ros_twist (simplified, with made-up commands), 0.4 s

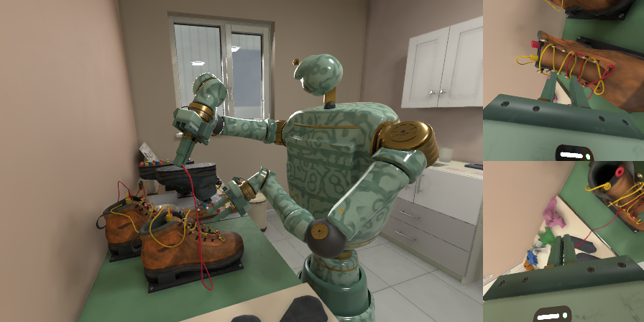R 582 -37 1158, 51 16 -84, -64 -58 -50, 4. L 469 -125 944, 86 -17 -48, -47 7 -88, 26. Base. Camera 710 511 1280, -47 -85 -22, -87 49 -3

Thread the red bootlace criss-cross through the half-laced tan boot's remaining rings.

right_twist: {linear: {x: -0.024, y: -0.054, z: -0.229}, angular: {x: 0.49, y: 0.72, z: -0.71}}
right_gripper: {position: 0.000}
left_twist: {linear: {x: 0.000, y: 0.000, z: 0.000}, angular: {x: 0.00, y: 0.00, z: 0.00}}
left_gripper: {position: 0.026}
cmd_vel: {linear: {x: 0.000, y: 0.000}, angular: {z: 0.000}}
